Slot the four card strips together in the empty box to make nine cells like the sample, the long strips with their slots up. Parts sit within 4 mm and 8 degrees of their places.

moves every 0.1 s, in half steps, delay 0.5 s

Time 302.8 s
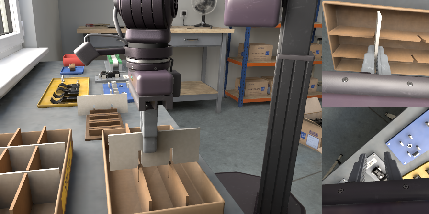C518 R491518556500600500462500408030e555405581 L498551355500600501478499598003e535434409

L503506503
L503508503
L501508502
L503508500
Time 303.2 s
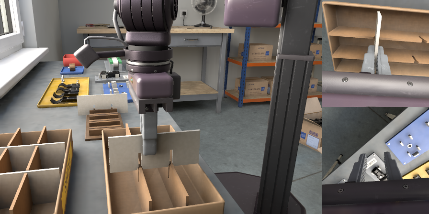C518 R491518556500600500462500408030e555405581 L498552354500600501478499598003e535435409

L503510500
L503514500
L501516502
L501518502
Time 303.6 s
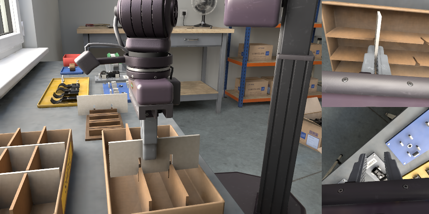C518 R491518556500600500462500408030e555405581 L498554355500600501478499598003e534436408

L504520502
L504520502
L501518502
L501518502
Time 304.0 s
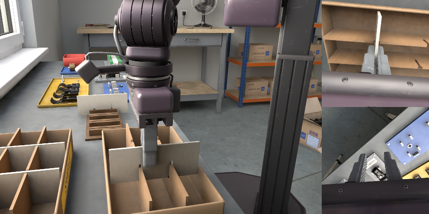C518 R491518556500600500462500408030e555405581 L498558354500600501478499598003e534439408

L503514500
L503508500
L504504502
hold
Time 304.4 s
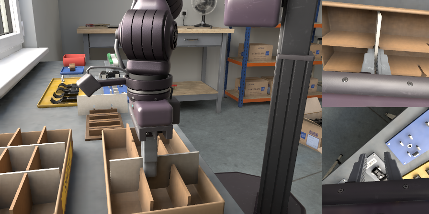C518 R491518556500600500462500408030e555405581 L498562354500600501478499598003e533442407

L503500500
hold
hold
L501500502500500500510
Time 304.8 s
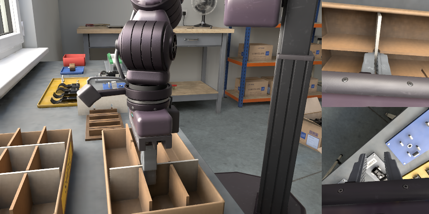C518 R491518556500600500462500408030e555405581 L498565354500600501478499598003e532444406

L501500502500500500505
hold
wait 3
L503492500500500500509
L503484500
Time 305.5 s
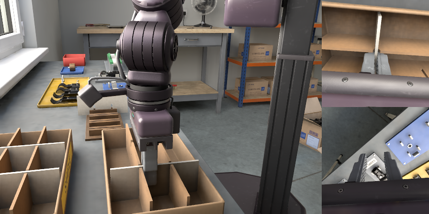C518 R491518556500600500462500408030e555405581 L498565354500600501478499598003e532445406

L504470502498500501519
L503452503
L499444508
L495450522499500498500
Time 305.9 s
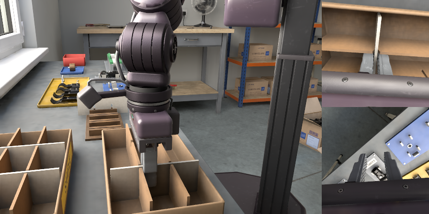C518 R491518556500600500462500408030e555405581 L498566354500600501478499598007e532445406

L485462544
L474474571
L466484588
L465492592
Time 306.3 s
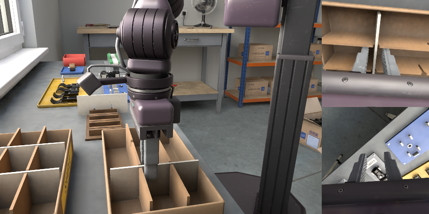C518 R491518556500600500462500408030e555405581 L498558355499600500478500598026e534437408

L466498593
L466500593
L463498593
L463498593
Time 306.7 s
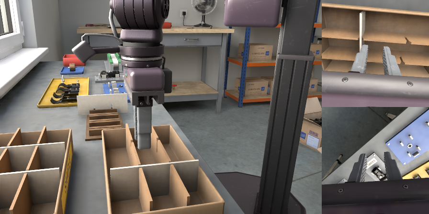C518 R491518556500600500462500408030e555405581 L494551364500600499478501598026e535430411

L466498593
L466498593
L465498592
L465500592
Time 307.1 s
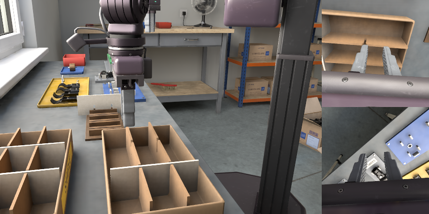C518 R491518556500600500462500408030e555405581 L486550385500600499479501598026e535426414

L466500593
L466498593
L463500593
L465506592
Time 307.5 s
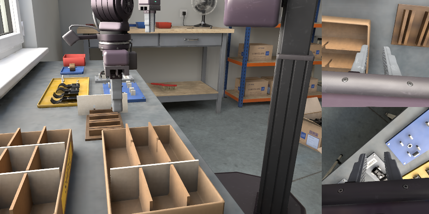C518 R491518556500600500462500408030e555405581 L477550406500600499478501598026e532427414

L465508592
L465506589
L470506580
L481508558501500502500
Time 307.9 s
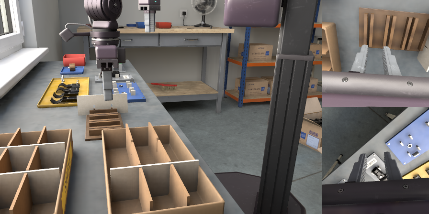C518 R491518556500600500462500408030e555405581 L469550426500600499478501598026e526432414

L490506535
R504498499
hold
hold
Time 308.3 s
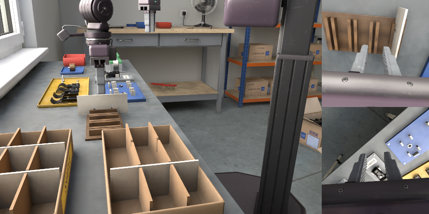C518 R491518556500600500462500408030e555405581 L460552446501600499478501598026e515441417

hold
L503510503
L503524503
L503532500
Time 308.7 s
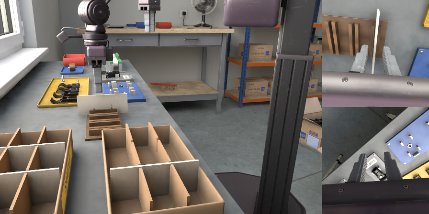C518 R491518556500600500462500408030e555405581 L457554455500600499478501598026e509441422

L503536500
L503530500
L503522500
L503510500
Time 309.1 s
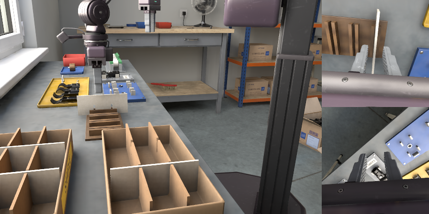C518 R491518556500600500462500408030e555405581 L457556455500600500478500598026e508442423

hold
hold
L503498500500498500474
hold
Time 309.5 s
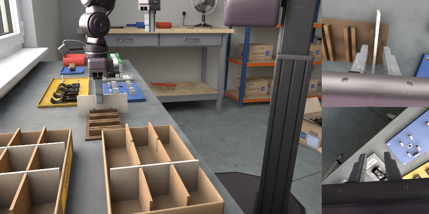C518 R491518556500600500462500408030e555405581 L457563455500600500478500598026e505444424

hold
hold
hold
hold
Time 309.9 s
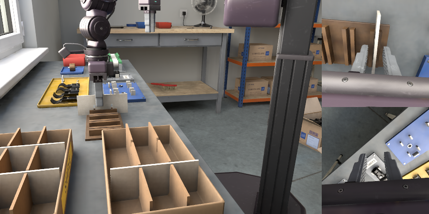C518 R491518556500600500462500408030e555405581 L457564455500600500478500598026e505444424

hold
hold
L503494500
L503482500
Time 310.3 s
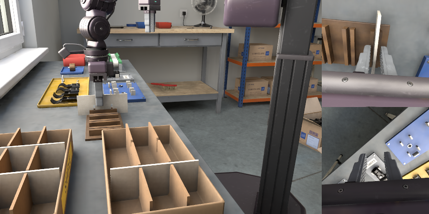C518 R491518556500600500462500408030e555405581 L457564455500600500477500597009e505444425

L503468500
L503446500
L504430499
L508434488500500500500
L517444473
